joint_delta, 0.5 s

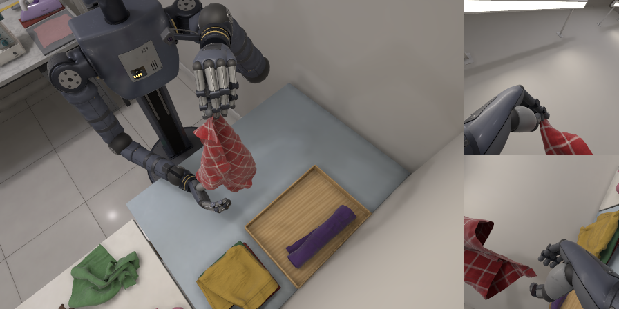R joints 14 2 -25 87 41 8 68, 628 2 1020, 48 81 34, 86 -51 0, 45, tips 15 17 125, 21 78 126, 4 77 126, -13 78 121, -27 79 109. L joints 81 13 -28 96 35 -66 22, 635 15 1433, 70 -43 -57, -49 30 -82, 0, tips 14 -54 120, 22 -48 125, 2 -47 125, -13 -47 122, -28 -49 110. Torso joints 726. Base. Camera 936 -92 1835, -44 20 -88, 54 84 -8

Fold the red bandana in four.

R552481484459505485507487t500506499i500495499m500496499r500498500l500498500 Lt506477485i497519491m503510494r500500500l500500500 B500500500
